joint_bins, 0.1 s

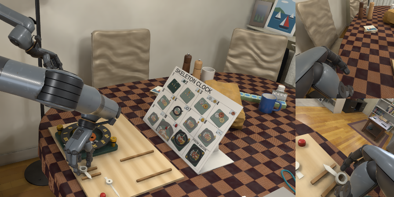R joints 66 73 -95 97 -88 93 26, 380 -335 30, 8 -19 -98, -97 -26 -3, 22, tips 17 20 124, 26 73 125, 6 44 75, -13 40 66. L joints 75 94 -83 131 -127 46 -65, 496 167 175, 18 -51 -84, -87 -48 10, 13, tips 16 -26 123, 25 -67 125, 6 -43 74, -13 -40 67. Torso joints 618. Base. Camera -12 -1092 736, 59 68 -44, 79 -61 11

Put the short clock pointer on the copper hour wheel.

128 128 128 128 128 128 128 42 128 134 128 128 124 128 128 128 128 128 128 128 128 128 128 128 128 128 128 36 128 128 128 128 128 128 128 128 128 128 128 128 128 128 128 128
